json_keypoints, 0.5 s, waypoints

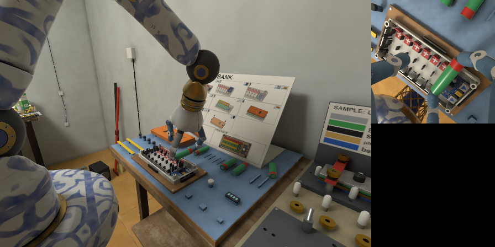R 430 82 935, -6 37 -93, 16 -91 -37, 71, tips 0 -42 145, 39 22 145, -38 22 146. Base. Camera 197 -349 1184, 48 81 -33, 86 -51 -1
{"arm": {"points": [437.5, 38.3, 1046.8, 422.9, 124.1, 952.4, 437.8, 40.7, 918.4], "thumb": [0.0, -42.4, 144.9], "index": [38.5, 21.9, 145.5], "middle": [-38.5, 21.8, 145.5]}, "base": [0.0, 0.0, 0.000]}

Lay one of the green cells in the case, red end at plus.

{"arm": {"points": [407.2, 44.5, 1036.6, 392.5, 123.0, 939.3, 405.0, 53.6, 911.1], "thumb": [0.0, -41.6, 145.1], "index": [29.5, 19.8, 144.5], "middle": [-29.4, 20.0, 144.5]}, "base": [0.0, 0.1, 0.000]}
